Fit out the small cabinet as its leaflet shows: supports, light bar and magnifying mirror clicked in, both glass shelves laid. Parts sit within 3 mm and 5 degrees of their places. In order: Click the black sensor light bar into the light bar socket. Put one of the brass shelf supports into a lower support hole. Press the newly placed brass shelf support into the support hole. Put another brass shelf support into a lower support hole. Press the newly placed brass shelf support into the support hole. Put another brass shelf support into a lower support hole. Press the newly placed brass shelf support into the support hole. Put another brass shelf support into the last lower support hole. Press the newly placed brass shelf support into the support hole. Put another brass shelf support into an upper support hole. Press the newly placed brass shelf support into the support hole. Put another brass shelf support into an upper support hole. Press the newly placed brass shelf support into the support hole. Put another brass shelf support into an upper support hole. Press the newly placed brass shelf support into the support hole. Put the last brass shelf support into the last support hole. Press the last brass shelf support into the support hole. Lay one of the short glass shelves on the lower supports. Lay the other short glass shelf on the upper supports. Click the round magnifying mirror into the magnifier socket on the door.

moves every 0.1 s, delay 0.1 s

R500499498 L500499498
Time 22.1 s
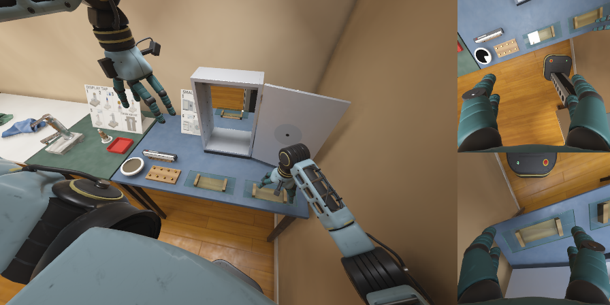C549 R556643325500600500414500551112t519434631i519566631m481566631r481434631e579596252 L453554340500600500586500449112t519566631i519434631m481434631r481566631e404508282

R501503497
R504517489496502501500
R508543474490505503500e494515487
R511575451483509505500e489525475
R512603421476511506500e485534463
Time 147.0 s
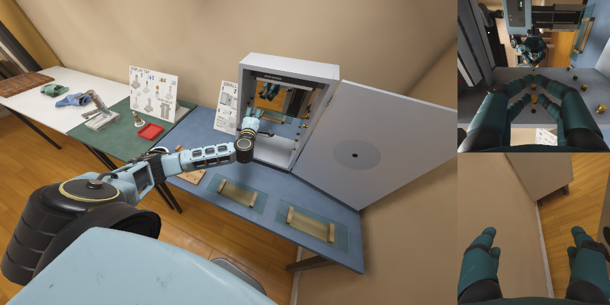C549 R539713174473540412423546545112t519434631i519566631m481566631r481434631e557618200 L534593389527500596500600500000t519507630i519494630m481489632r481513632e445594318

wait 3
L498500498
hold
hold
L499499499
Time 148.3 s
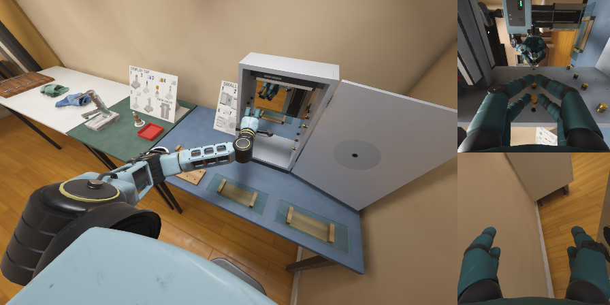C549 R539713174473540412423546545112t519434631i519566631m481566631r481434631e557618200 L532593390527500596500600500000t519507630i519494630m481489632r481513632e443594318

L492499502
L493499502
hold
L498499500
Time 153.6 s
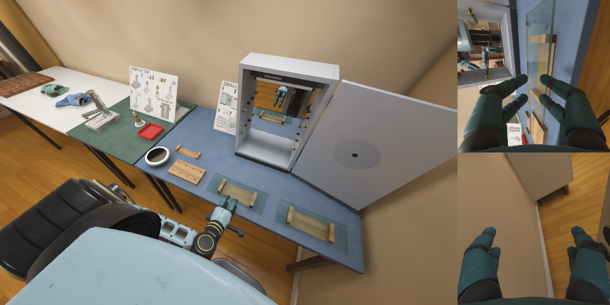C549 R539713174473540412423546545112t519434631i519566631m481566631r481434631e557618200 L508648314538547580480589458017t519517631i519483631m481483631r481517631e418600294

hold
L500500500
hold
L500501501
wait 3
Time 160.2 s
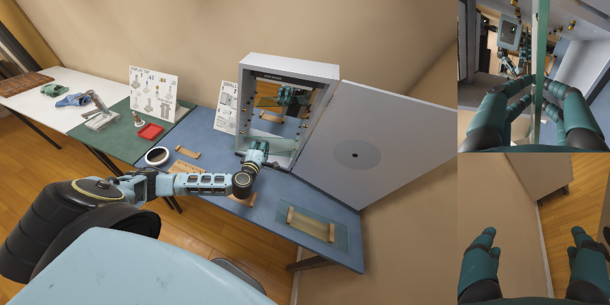C549 R539713174473540412423546544112t519434631i519566631m481566631r481434631e557618200 L541611359545510589521595478000t519508628i519492630m481492630r481507629e440601309

L512499524
L518498537502499498500
L521499543t500478488i500539465m500539466
L521498545e528493513
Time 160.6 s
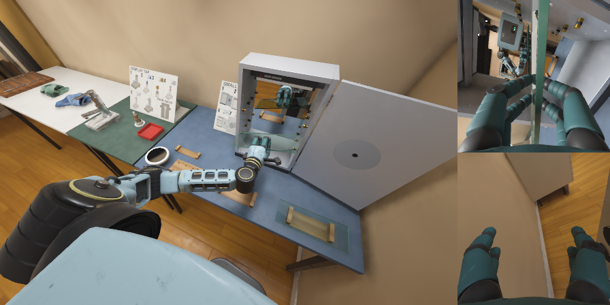C549 R539713174473540412423546544112t519434631i519566631m481566631r481434631e557618200 L545611368545508589523595480000t519508628i519492630m481492630r481507629e446601311

L520498543e527491514
L518499540501500500500
L516501535501500501500
L512505524502501505500
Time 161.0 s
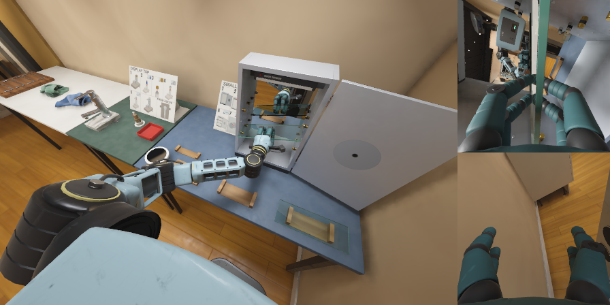C549 R539713174473540412423546545112t519434631i519566631m481566631r481434631e556618200 L552611382544507589524595481000t519508628i519492630m481492630r481507629e455598315

L507509513503501508500
L503513505505500510500
L501515501505500511500
L500516499505500512500
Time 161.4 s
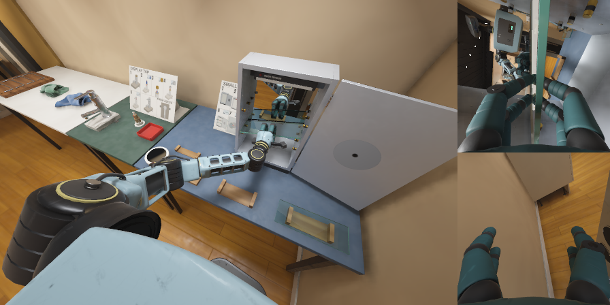C549 R539713174473540412423546544112t519434631i519566631m481566631r481434631e556618200 L555615387544507590515598485000t519508628i519492630m481492630r481507629e459598315

L499516499505500512500
L499514499505500510500
L500513499504500507500
L500512499503500505500m500540465r500465474
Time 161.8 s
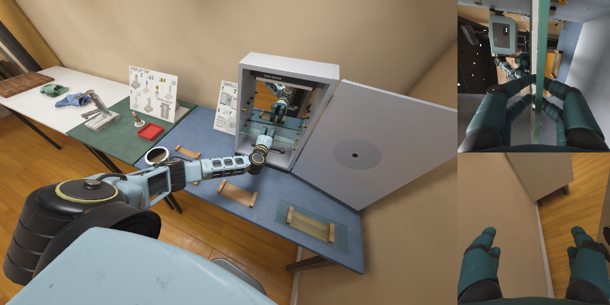C549 R539713174473540412423546544112t519434631i519566631m481566631r481434631e556618200 L555620388543507590503600491000t519508628i519492630m481492630r481507629e461598315

L500512499502500504500
L499508498501500503500
hold
hold
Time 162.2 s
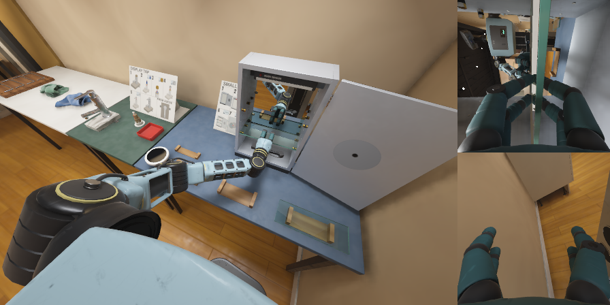C549 R539713174473540412423546545112t519434631i519566631m481566631r481434631e556618200 L555624388543507590498600493000t519508628i519492630m481492630r481507629e462599314

Li500540464
R500500500 L500501499
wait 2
Lt500489495i500524485m500524485r500480490
Lt500499500i500499500m500501500r500501500
Lt500502500i500498500m500498500r500502500
Lt500504500i500497500m500497500r500504500
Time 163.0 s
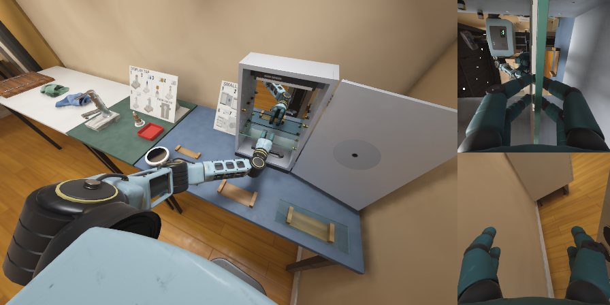C549 R539713174473540412423546545112t519434631i519566631m481566631r481434631e557618200 L555624388543507590498600493002t519508629i519490631m481490631r481508630e462599315

Lt500504500i500498499m500498499r500504500
hold
Lt500499500
Lt500499500
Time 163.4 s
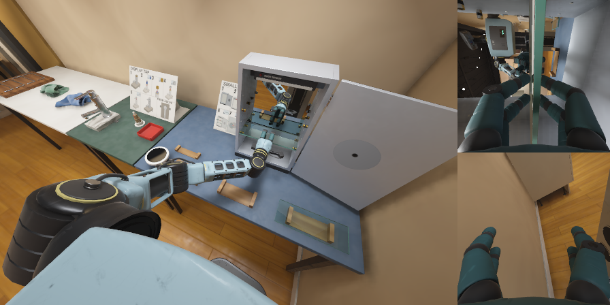C549 R539713174473540412423546545112t519434631i519566631m481566631r481434631e557618200 L555624388543507590498600493009t519512629i519487630m481487631r481512630e462599314

L496500493
L491500481
L484500467e476505495
L479501456
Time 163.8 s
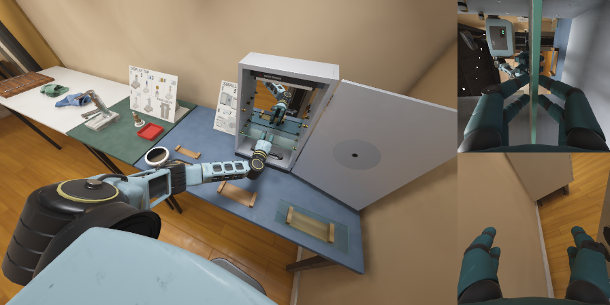C549 R539713174473540412423546544112t519434631i519566631m481566631r481434631e556618200 L553624383543507590498600493008t519511628i519487630m481486631r481512630e458600313

L477501449
L478502444501498499500
L478503440502497499500i500501500
L479503435503496499500t500502501i500497500m500498500r500502500e483513480
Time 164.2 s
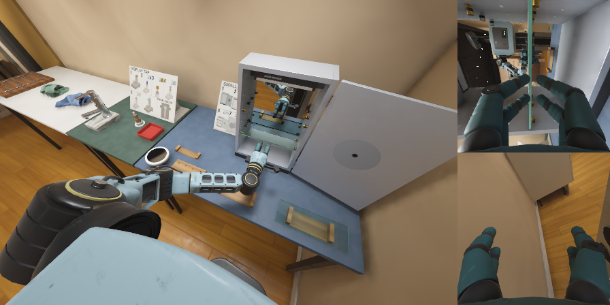C549 R539713174473540412423546544112t519434631i519566631m481566631r481434631e557618201 L545625365542507591498600493008t519511628i519487630m481487631r481512630e449603309

L480503432503495499500t500504502m500497501r500503501e486514478
L482503430503495498500t500505502r500504501e491515476
L485505429502495498500e496516473
L488506429502496498500i500499501e501516471
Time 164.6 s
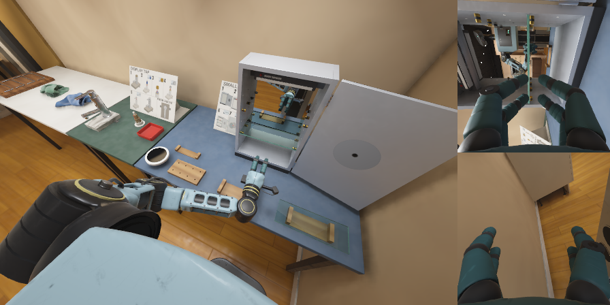C549 R539713174473540412423546545112t519434631i519566631m481566631r481434631e557618200 L539627343537504593500600496015t519515630i519484630m481484631r481516630e444608301

L494508429t500501501m500499500e506517469
L500510429e512517467
L508513430500499500500t500501500e519517466
L515515432499501501500e525515465
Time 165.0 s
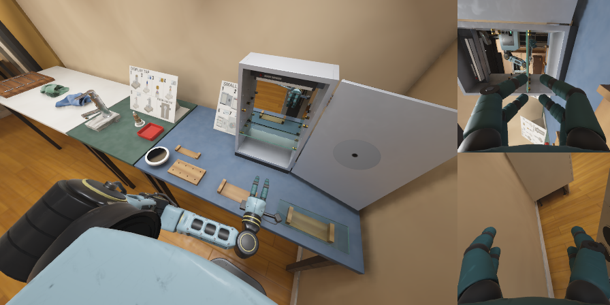C549 R539713175473540412423546545112t519434631i519566631m481566631r481434631e557618200 L538630319535503593500600496017t519517631i519483631m481483631r481516630e447613291

L524517435498503502500e530513466
L532519440497505502500e534510467
L539520446495508503500e535507470
L543521451493511505500e533504473
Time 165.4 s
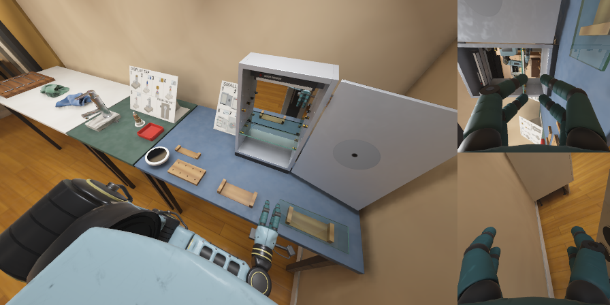C549 R539713175473540412423546545112t519434631i519566631m481566631r481434631e557618201 L547637299539507592498600494018t519517631i519483631m481483631r481516630e458617280

L543521457491514506500e527501480
L540520464489516508500e519500488
L535517472487518509500e510499497
L530514480486519510500
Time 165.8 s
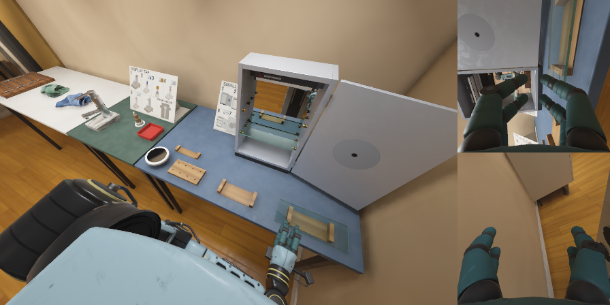C549 R539713175473540412423546545112t519434631i519566631m481566631r481434631e556618201 L561644285552520583488598484018t519517631i519483631m481483631r481516630e465618274

L524511487486520510500
L520509493486520510500
L515507497487518510500
L511504499489515508500
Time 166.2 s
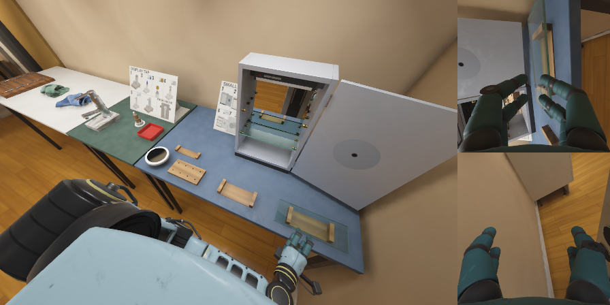C549 R539713175473540412423546545112t519434631i519566631m481566631r481434631e557618201 L569648281565539565471592474018t519517631i519483631m481483631r481516630e465617278

L507502500492511506500
L504501501
hold
hold
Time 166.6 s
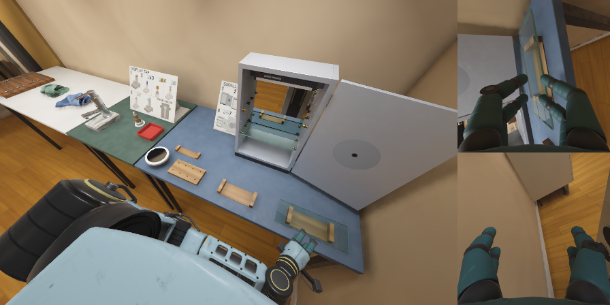C549 R539713175473540412423546545112t519434631i519566631m481566631r481434631e557618201 L571649281568547556464588470018t519517631i519483631m481483631r481516630e464617281

L499500500500501500500
hold
hold
hold
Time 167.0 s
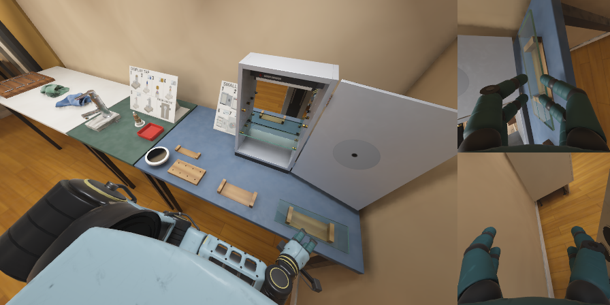C549 R539713175473540412423546545112t519434631i519566631m481566631r481434631e557618201 L571649281569547556463588471018t519517631i519483631m481483631r481516630e463617281

hold
hold
hold
L499499501
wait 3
L500511501
L501521502
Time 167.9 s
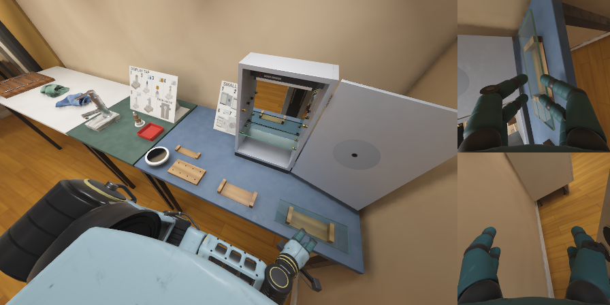C549 R539713175473540412423546545112t519434631i519566631m481566631r481434631e557618201 L571649282569547556463588471018t519517631i519483631m481483631r481516630e463617281

L504527505
L508526509
L515518514
L520509518
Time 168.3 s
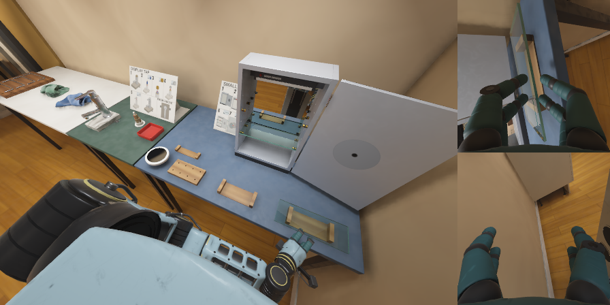C549 R539713175473540412423546545112t519434631i519566631m481566631r481434631e557618201 L574658284569546556464589471018t519517631i519483631m481483631r481516630e466616280

L524503521499500500500e522494507
L526500522e524493508
L525500522
L522499519
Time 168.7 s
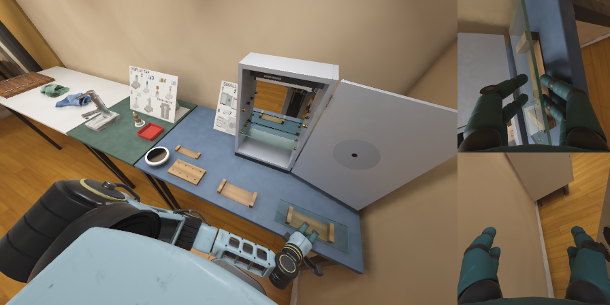C549 R539713175473540412423546545112t519434631i519566631m481566631r481434631e556618201 L582659291569547556464588470018t519517631i519483631m481483631r481516630e474614282

L515499512
L507499506
hold
Lr500500501
